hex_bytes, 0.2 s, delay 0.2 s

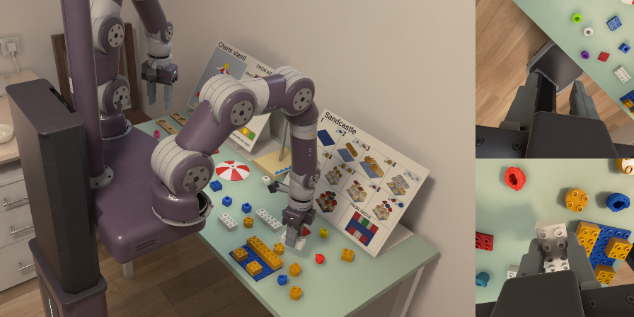R 229 972 1055, 0 100 -1, -49 -1 -87, 30. L -180 733 1362, 0 100 1, 95 0 -32, 41. Base. Camera 1057, 4 56 83, 100 -7 0

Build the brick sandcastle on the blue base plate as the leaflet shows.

69588889A8137F79C1FFF8047FA8028008008008F7800800800
